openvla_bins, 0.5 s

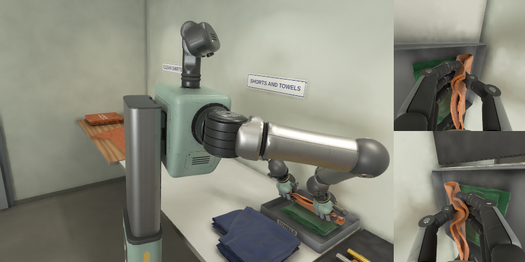R 570 357 1091, 50 65 57, -66 71 -24, 4, tips 0 -9 143, 23 3 145, 0 12 146, -23 4 145. L 464 308 1239, 50 65 58, 67 -71 22, 3, tips 0 10 143, 23 -5 145, 0 -12 146, -23 -5 145. Base. Camera 722, 5 -95 -30

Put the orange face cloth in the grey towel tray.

115 147 126 128 128 128 0 128 128 128 128 128 128 128 128 128 128 128 128 115 148 126 128 128 128 0 128 128 128 128 128 128 128 128 128 128 128 128 128 128 128
